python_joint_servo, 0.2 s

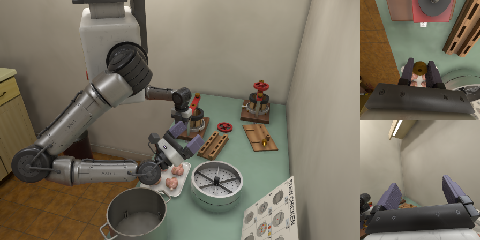R joints -59 10 25 139 -8 44 35, 199 -324 1256, 82 28 49, 28 -96 9, 94. L joints 4 26 -45 120 22 -103 100, 294 132 972, 0 0 -100, 73 -68 0, 29. Torso joints 666. Base. Camera -6 -991 1757, 21 81 -54, 97 -25 0
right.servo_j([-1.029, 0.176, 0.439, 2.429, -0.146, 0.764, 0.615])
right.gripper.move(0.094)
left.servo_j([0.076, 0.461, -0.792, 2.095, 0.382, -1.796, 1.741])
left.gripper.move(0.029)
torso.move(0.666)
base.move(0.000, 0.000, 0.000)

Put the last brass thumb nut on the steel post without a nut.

left.servo_j([0.123, 0.502, -0.711, 2.158, 0.478, -1.882, 1.716])
left.gripper.move(0.000)
